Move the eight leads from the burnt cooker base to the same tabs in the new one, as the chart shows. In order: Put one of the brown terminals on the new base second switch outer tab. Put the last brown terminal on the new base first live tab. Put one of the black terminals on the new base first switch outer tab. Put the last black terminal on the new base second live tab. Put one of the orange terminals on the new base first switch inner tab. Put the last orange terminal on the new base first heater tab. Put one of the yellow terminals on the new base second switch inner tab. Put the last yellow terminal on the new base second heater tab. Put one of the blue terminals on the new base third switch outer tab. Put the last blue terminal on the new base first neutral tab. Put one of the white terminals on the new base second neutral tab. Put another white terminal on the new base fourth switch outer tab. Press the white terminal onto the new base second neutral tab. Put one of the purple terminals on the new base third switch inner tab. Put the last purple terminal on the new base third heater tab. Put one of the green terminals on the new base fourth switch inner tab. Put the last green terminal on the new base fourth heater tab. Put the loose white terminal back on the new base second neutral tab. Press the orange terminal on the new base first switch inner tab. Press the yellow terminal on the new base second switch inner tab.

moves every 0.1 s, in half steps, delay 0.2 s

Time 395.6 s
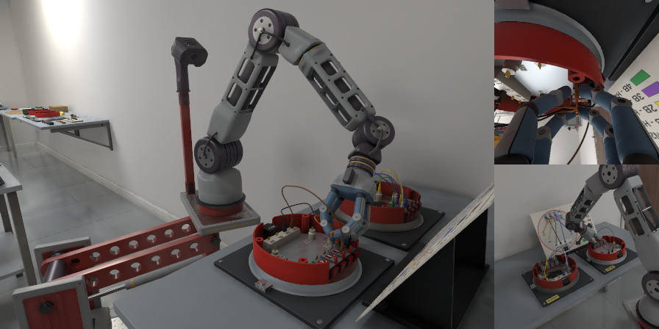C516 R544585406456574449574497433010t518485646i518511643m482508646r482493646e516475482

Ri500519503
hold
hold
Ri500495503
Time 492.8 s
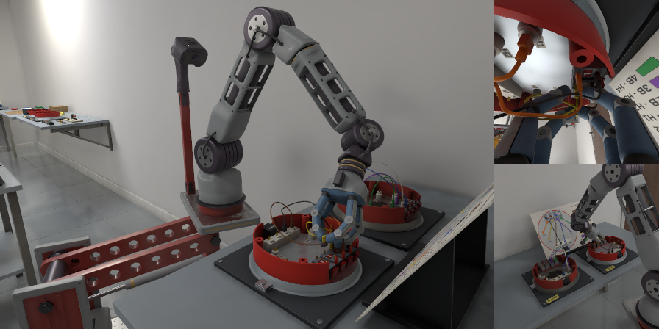C516 R539584401459571443576492435014t518484648i518514641m482508646r482493646e513474481

hold
Ri500494503
Ri500489502
Ri500489502
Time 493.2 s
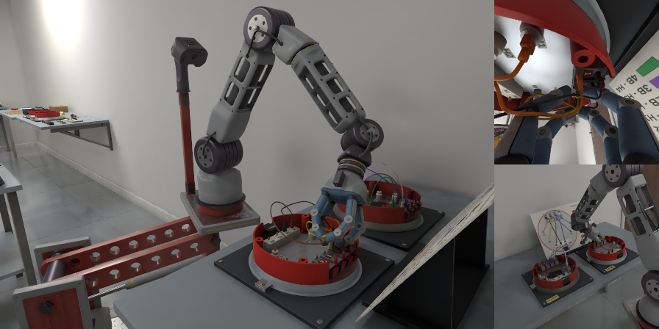C516 R538584401459572443576492435015t518485647i518517641m482508646r482493646e513473482

Ri500492502
Ri500502504
R500500502i500510504
R503496504
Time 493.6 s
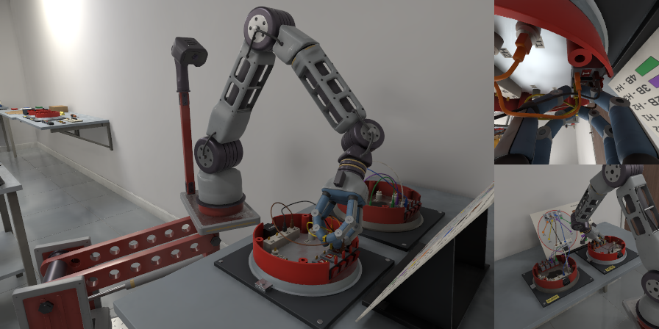C516 R539584401459572443576492435007t518485647i518508645m482507646r482493646e513474481

R507492505
R509490507
R509486507i500505497
R507482507i500510497
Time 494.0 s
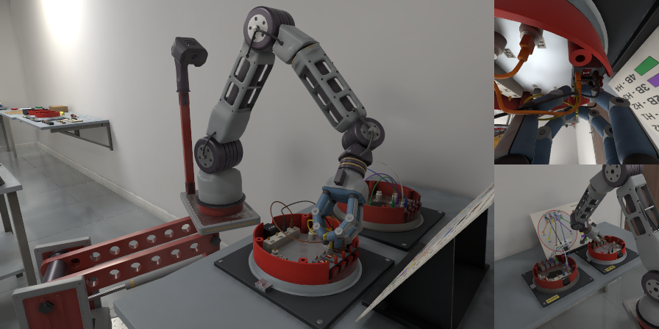C516 R539583402459571443576492435013t518485647i518514648m482507646r482493646e513473482

R507480507i500508497
R505480505i500500499
R503486504i500495500
hold
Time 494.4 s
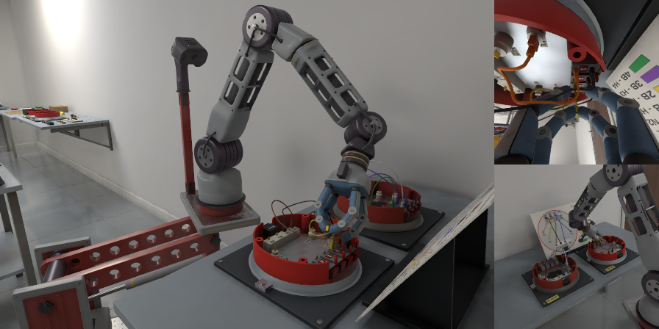C516 R541579403459571443576492435021t518485647i518523645m482507646r482493646e512472485

hold
hold
Rt500507500i500491502
hold
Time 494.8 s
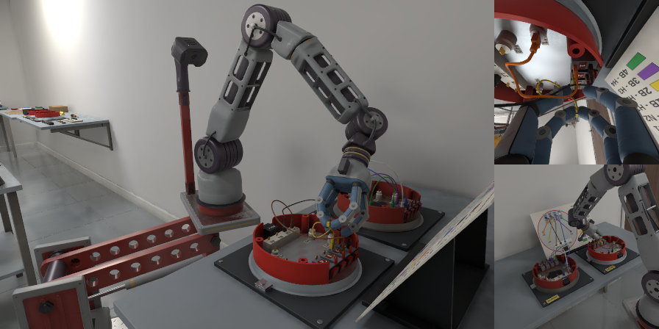C516 R541578403459571443576492435016t518485647i518517645m482507646r482493646e511472485

hold
hold
hold
hold
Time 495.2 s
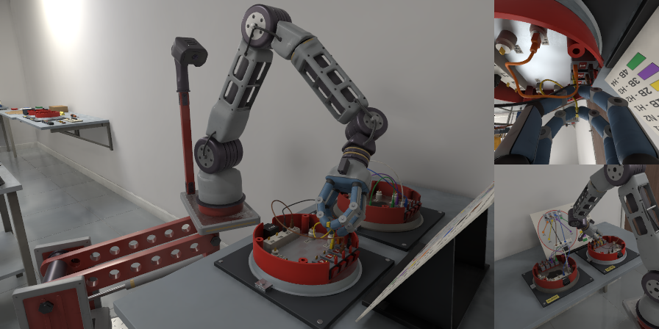C516 R541578403459571443576492435001t518491647i518509647m482508646r482493646e511472485

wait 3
R500494500505500493500
R500488498512500488500
R498482498519500482500
R498480498524500477500
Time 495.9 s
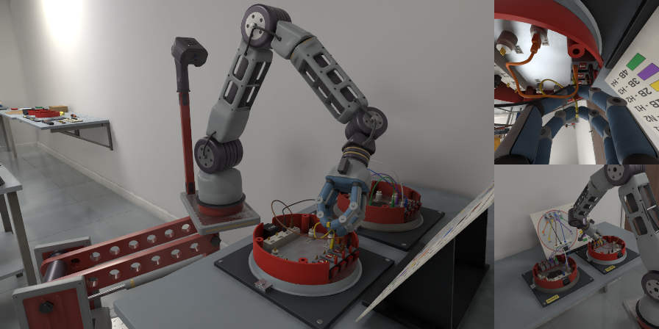C516 R541577403461574445575491435001t518492647i518508647m482508646r482493646e509470485

R495476497526500473500
R497478496526500473500
R497480496526500475500
R496482499526500475500
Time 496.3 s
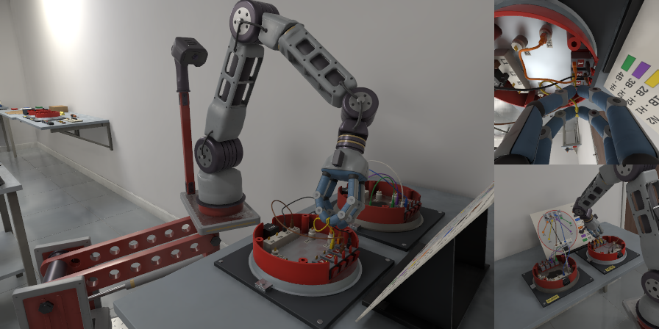C516 R541573403475588460574490433000t518492647i518508647m482507646r482493646e500467487

R496484499526500475500
R496486499526500475500
R496488499526500475500
R496490499526500475500
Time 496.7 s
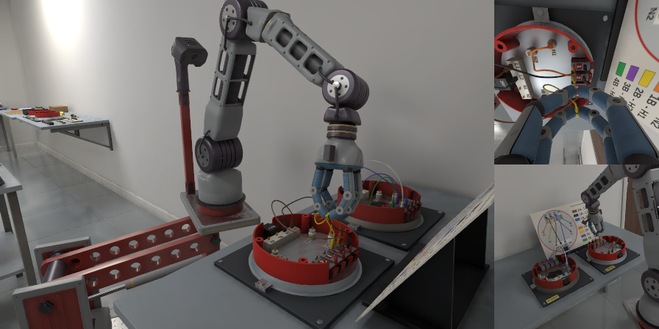C516 R541570403493597478572490431000t518492647i518508647m482507646r482493646e495466485

R496490501526500475500
R494490503528500477500
R494492503528500477500
R496494503528502477500
